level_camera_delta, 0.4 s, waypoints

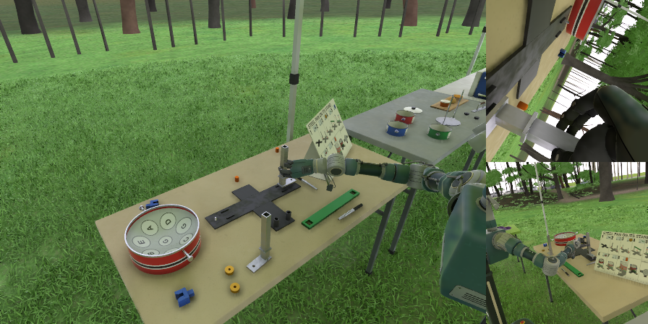R 172 698 1087, -57 27 77, -80 1 -59, 17, tips 15 28 125, 24 61 125, 6 61 125, -10 43 56, -22 42 51. Base. Camera 822, -1 52 85, 100 1 0

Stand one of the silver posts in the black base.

R500510500500500500485t500513497i499495498m499494497r500499500l501499501 B500500500
